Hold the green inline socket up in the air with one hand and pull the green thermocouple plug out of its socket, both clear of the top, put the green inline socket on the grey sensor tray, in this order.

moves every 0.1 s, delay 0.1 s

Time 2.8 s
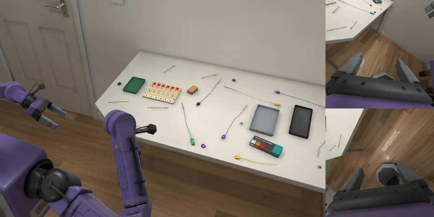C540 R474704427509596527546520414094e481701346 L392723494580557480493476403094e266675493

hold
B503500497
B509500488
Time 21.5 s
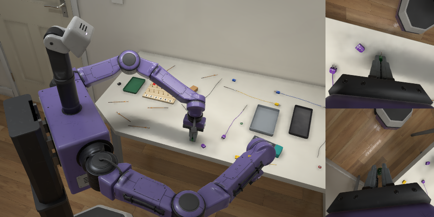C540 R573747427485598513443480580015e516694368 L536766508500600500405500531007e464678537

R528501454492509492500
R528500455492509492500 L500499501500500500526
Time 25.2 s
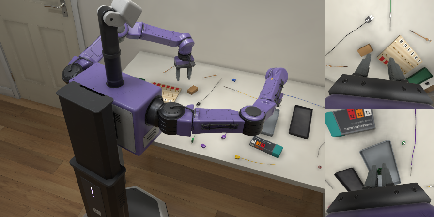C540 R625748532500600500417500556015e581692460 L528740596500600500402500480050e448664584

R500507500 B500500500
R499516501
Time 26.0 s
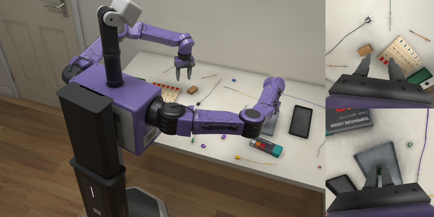C540 R624761532500600500417500556015e581696461 L528740596500600500402500480050e448664584

hold
hold
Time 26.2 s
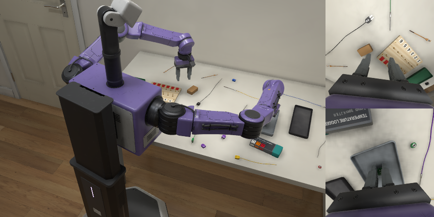C540 R624764532500600500417499556015e581697461 L528740596500600500402500480050e448664584

R500500500
hold
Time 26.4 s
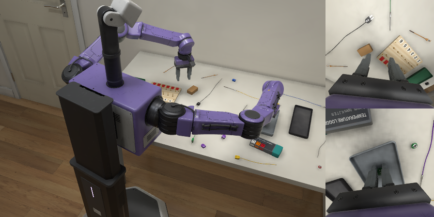C540 R624765532500600500417500556015e581697461 L528740596500600500402500480050e448664584

hold
R500500500500500500519
hold
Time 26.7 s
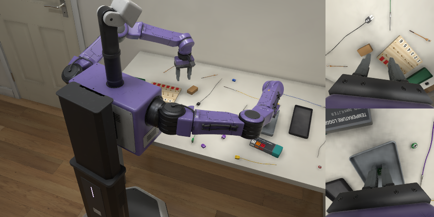C540 R624765532500600500417500556015e581697461 L528740596500600500402500480050e448664584

hold
hold
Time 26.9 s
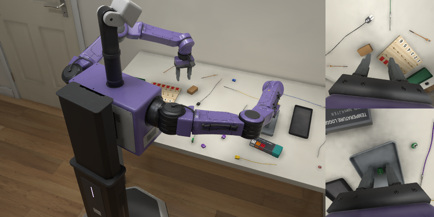C540 R624765532500600501417499556034e581697461 L528740596500600500402500480050e448664584

R500495500500500500504
R500486500
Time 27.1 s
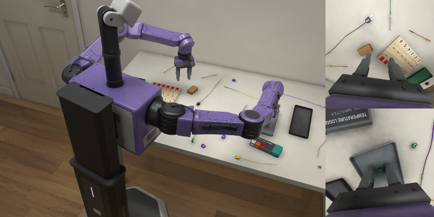C540 R624765532500600500417499556038e581697461 L528740596500600500402500480050e448664584

R500473500500500500504
R500461500
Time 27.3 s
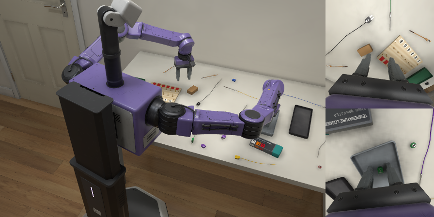C540 R624761532500600501417499556042e581696461 L528740596500600500402500480050e448664584

R499453500500500500504
R499449500
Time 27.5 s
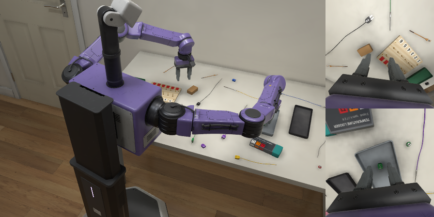C540 R624753532500600501417499556046e581694460 L528740596500600500402500480050e448664584

R500454500500500500504
R500464500
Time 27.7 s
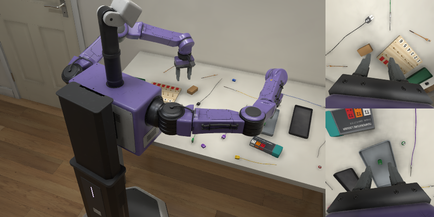C540 R624744532500600501417499556050e581691460 L528740596500600500402500480050e448664584

R500478500499500500500
hold
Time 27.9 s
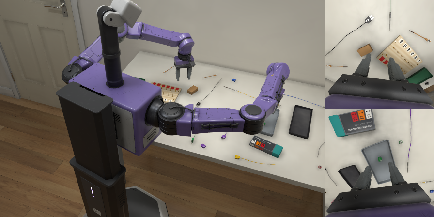C540 R624739532500600501417500556050e581689460 L528740596500600500402500480050e448664584

R500497500
hold
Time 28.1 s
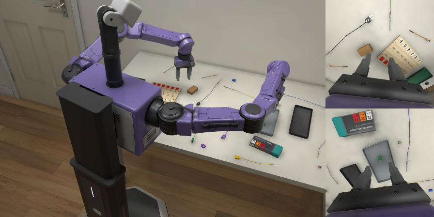C540 R624739532500600500417500556050e581689460 L528740596500600500402500480050e448664584

hold
hold
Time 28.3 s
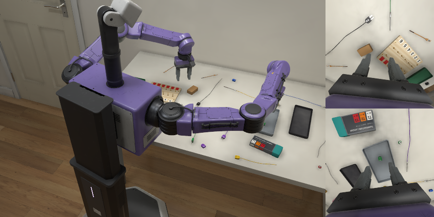C540 R624739532500600500417500556050e581689460 L528740596500600500402500480050e448664584

hold
hold
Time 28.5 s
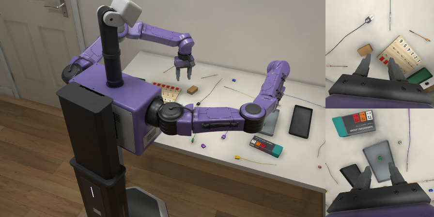C540 R624739532500600500417500556050e581689460 L528740596500600500402500480050e448664584

hold
hold
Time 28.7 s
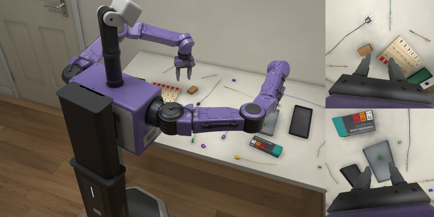C540 R624739532500600500417500556050e581689460 L528740596500600500402500480050e448664584

hold
hold
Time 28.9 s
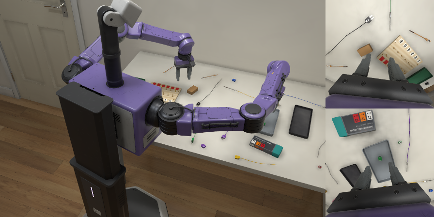C540 R624739532500600500417500556050e581689460 L528740596500600500402500480050e448664584

done
